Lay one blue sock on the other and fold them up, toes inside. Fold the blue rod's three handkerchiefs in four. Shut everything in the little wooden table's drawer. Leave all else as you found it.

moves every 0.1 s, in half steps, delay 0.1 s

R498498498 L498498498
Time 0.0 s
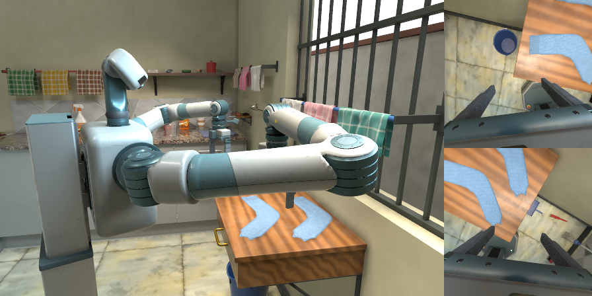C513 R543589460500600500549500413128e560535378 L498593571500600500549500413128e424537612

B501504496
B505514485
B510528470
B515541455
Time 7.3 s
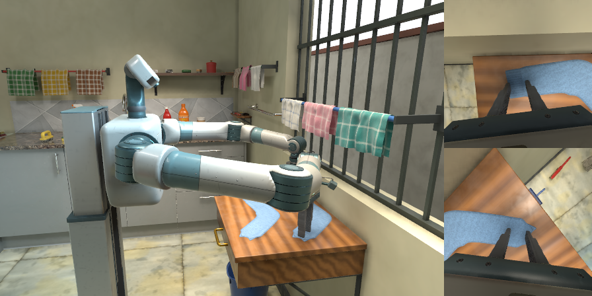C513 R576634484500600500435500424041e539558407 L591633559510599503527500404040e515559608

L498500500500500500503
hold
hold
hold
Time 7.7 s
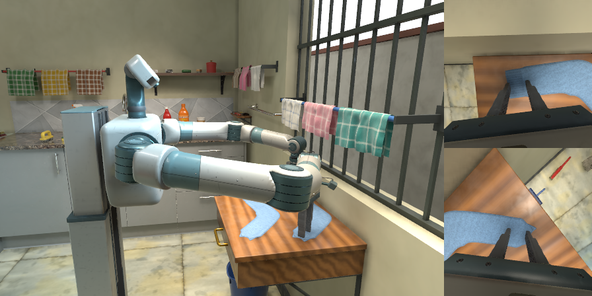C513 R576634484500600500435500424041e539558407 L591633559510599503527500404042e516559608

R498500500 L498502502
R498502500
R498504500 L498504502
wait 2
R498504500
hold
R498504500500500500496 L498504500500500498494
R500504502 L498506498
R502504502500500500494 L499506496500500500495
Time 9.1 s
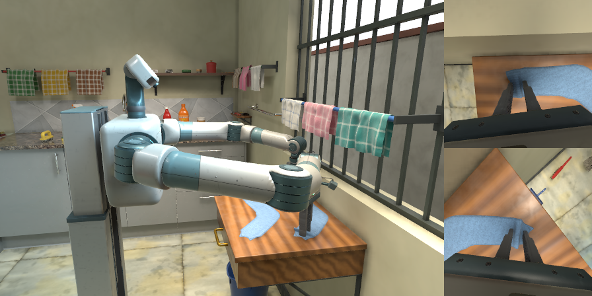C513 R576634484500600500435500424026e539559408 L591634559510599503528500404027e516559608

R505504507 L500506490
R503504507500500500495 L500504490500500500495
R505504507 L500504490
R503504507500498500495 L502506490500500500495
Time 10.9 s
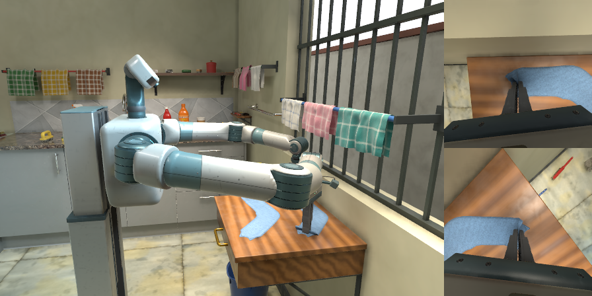C513 R579634487500600500436500424004e540559411 L592633555510599503528500404004e517559605

R490460500 L488456502503498492500
R486452500500496500500 L484446501504498490500
R484448499 L480444501502498490500
R486448502 L477444502501498492500
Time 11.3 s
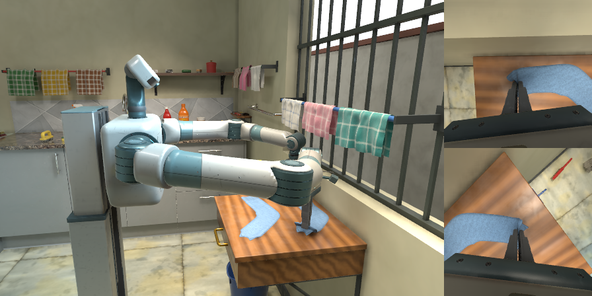C513 R578628487500600500437500423004e540556411 L590627556514599505528500404004e516556608

R484446501500498500500 L477442502501496494500
R484444501 L475440502
R482444501500496502500 L473440502503496496500e492464513
R480442501 L471440503503498496500
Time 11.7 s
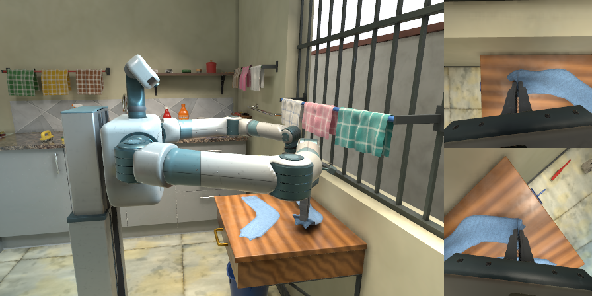C513 R575620487500600500437500422004e540552410 L587619556518598505530500405004e514552612

R478444500 L467442501503498494500
R477446502500496500500 L465448501501498496500
R475450502 L464454500501496496500
R473456502 L463460502
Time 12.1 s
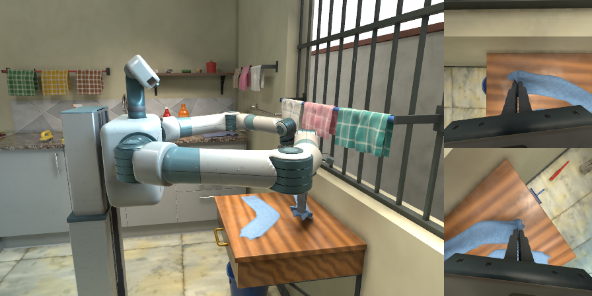C513 R573612488500600500439500421004e540548409 L583610556520598507531500405004e512547615

R471462502500498500500 L461468502500496502500
R469468501500496500500 L457472501497496506500
R465472501 L453478503496496510500
R459476502500496500500 L449478504496496512500
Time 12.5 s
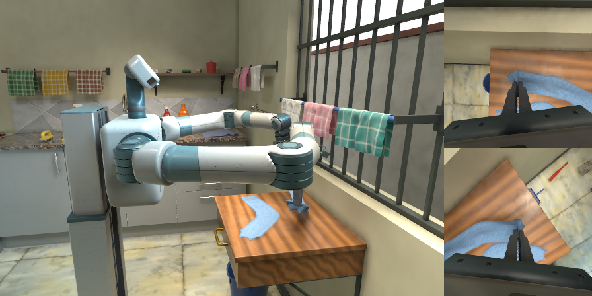C513 R568607488500600500440500420004e539545408 L577606556519598507533500406004e510544618

R455478503500496500500 L445482503496498514500
R451480502500496500500 L443482503496496514500
R447482502500496500500 L439484502496496514500
R445484501500496502500 L439486502496496512500e487494518
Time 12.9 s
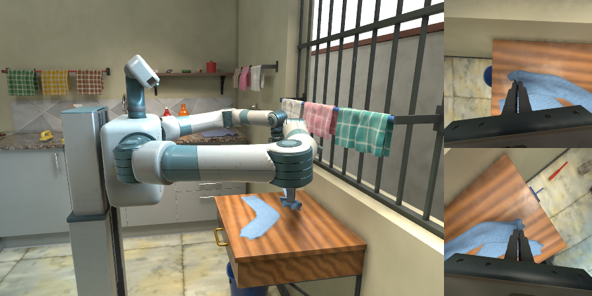C513 R563604488500600500441500419004e539543407 L570603557514599505535500406004e508543621

R445488501500496502500 L439490502496496512500e485492520
R449490502500496502500e498490498 L443492503496498512500
R459494502500496500500 L455496503496498510500
R469496501 L467496501
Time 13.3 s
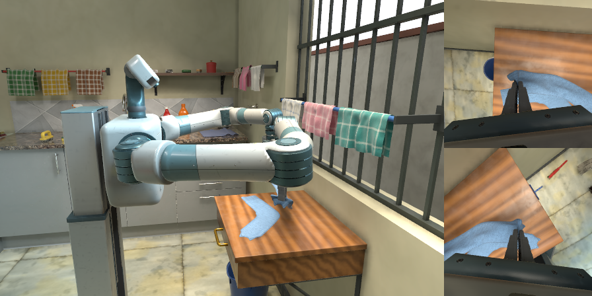C513 R554602489500600500443500418004e538542406 L560602558507600503537500407004e506542624

L480498501
hold
hold
R496498499
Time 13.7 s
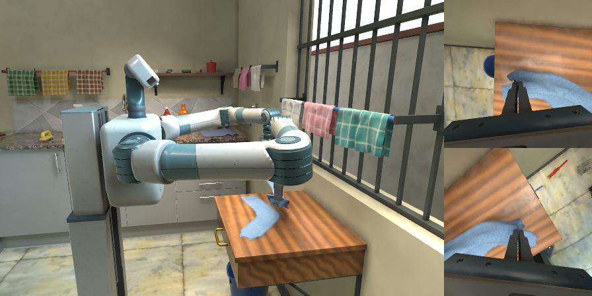C513 R552602489500600500444500417004e538541405 L557602558505600502537500407004e504541625

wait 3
R496500499 L496502499
R492504499 L492504499500500502500
R486512500 L486512500
R480518501 L480518501497498504500
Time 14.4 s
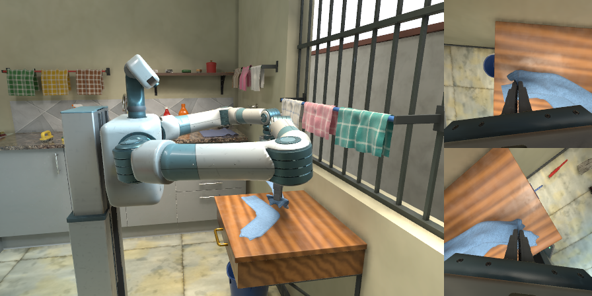C513 R551602489500600500444500417004e538541405 L557602558505600502537500407004e504542626

R474526500 L473526502497498506500
R469530501 L469530503497498506500
R465534501 L465532503497500506500
R463534502 L465534503499500506500
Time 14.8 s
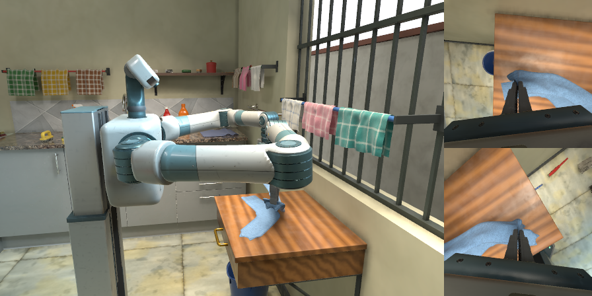C513 R548605489500600500444500417004e538543405 L554605558502600501538500407004e503544627

R463534502 L463534502
R463534502 L463534502
R465536503 L463536502
R465536503 L463536502
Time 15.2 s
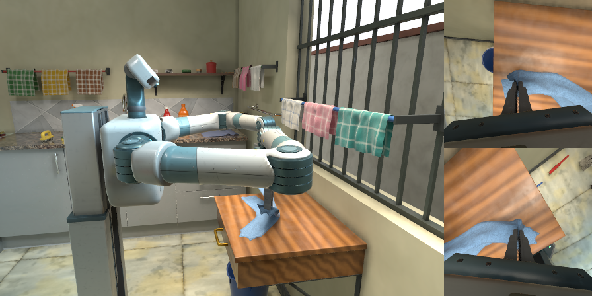C513 R542612489500600500444500417004e538546405 L548612559500600500538500407004e502547629

R465536503 L465536503
R465538501 L467536503
R467538501 L467538501
R469538501 L469540501
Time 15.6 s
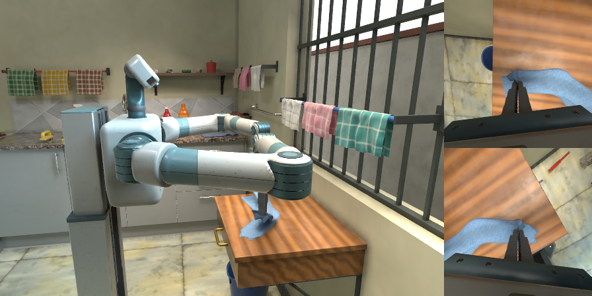C513 R537617490500600500444500417004e539550405 L543617559500600500538500407004e500551632

R471540502 L469540501
R471540502 L471542502
R473542502 L473542502
R475542502 L478542500
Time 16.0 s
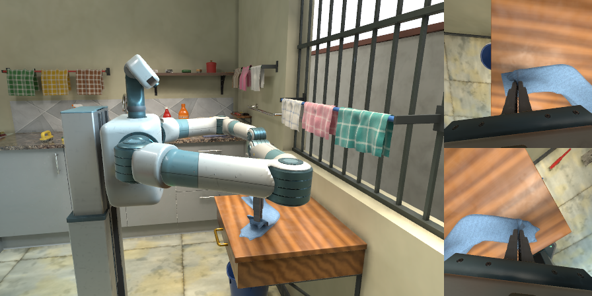C513 R533624490500600500444500417004e539554405 L539624559500600500538501407004e498554633

R482542501e501520508 L482540501
R486538500e499520504 L484538499
R490530500 L490528500
R494520499 L494520499
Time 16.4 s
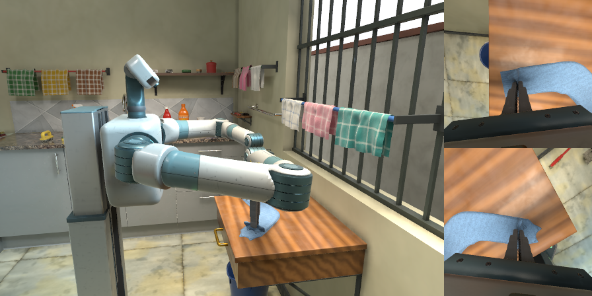C513 R531630490500600500444500417004e539557406 L536630560500600500538501407004e497558634

R496512499 L496512499
hold
hold
hold
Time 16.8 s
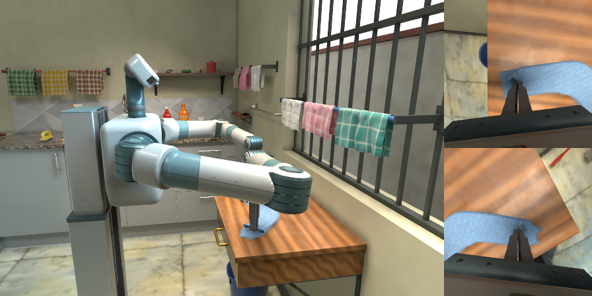C513 R530632490500600500444500417004e539559406 L536633560500600500538500407004e497560635

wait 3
R498498500
R496498499
R494500501 L494500497
R490502498500500500510 L492502501500500500510
R489502494 L491502505
R489500490500500500515 L491500509500500500507
R490500488 L492498511
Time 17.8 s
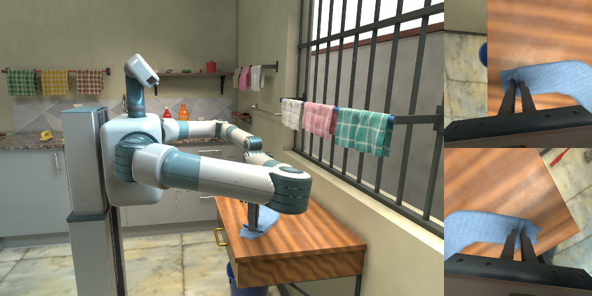C513 R529633490500600500444500417014e539559406 L535633560500600500538500407014e496560635

R492498489500500500507 L492498511500500500507
R491500491 L494498511
R491498491500500500507 L494500511500500500507
R491498491 L494500511
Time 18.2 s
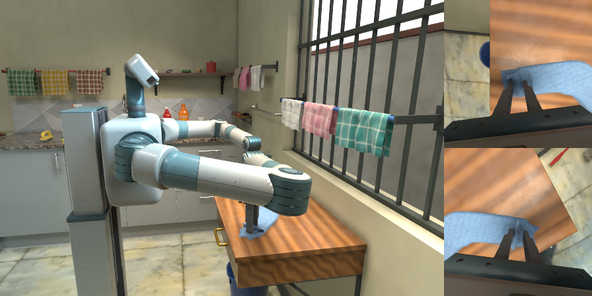C513 R528633489500600500444500417028e538560405 L534633562500600500538500407028e495560636

R492498489500500500507 L494498509500500500507
R492498489 L493498509
R493498491500500500504 L494498509500500500504
R493498491 L494498509
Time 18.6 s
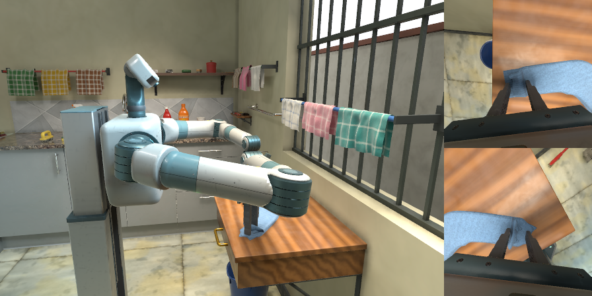C513 R527633487500600500444500417042e537560403 L534633563500600500538500407042e493560638

hold
hold
hold
hold
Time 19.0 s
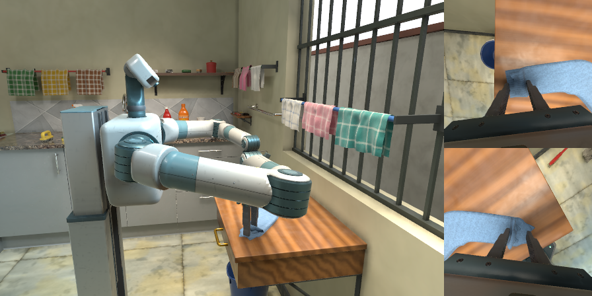C513 R526633486500600500444500417046e537560402 L533633564500600500538500407046e492560639

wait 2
R498500500
R498504500
R498506500
R498508500
R498506500
R498506498
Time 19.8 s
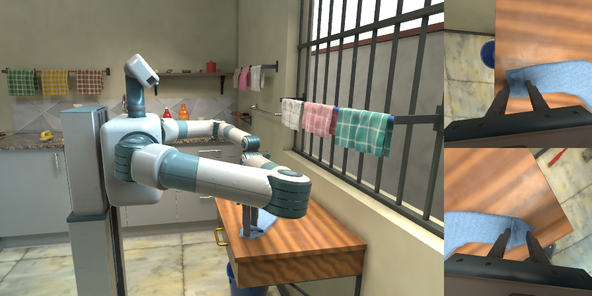C513 R526633486500600500444500417046e537560402 L533633564500600500538500407046e492560639

hold
R498506498498500500500
R498504498
hold
